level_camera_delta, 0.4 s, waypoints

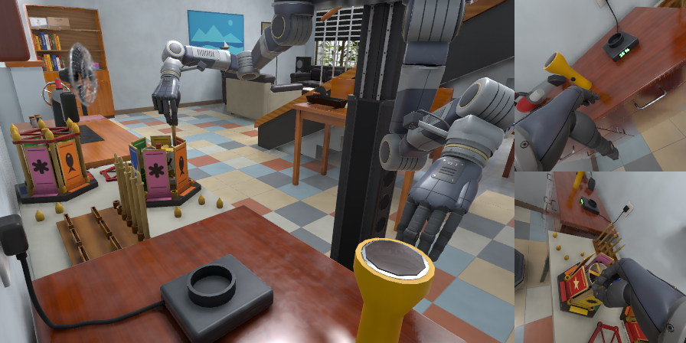R -271 226 1009, 1 100 -3, -2 -3 -100, 0, tips 15 44 124, 24 52 125, 6 51 125, -10 41 60, -22 41 54. L 266 287 432, 0 100 0, 78 0 63, 96, tips 15 12 123, 21 -106 124, 4 -106 125, -13 -107 122, -28 -104 102. Base. Camera 1181, 0 37 93, 100 -1 0

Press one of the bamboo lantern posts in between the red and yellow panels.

R500508500500500501501t500503499i499497499m500498499r500500501l500500501 L500500500500500500500 B500500500
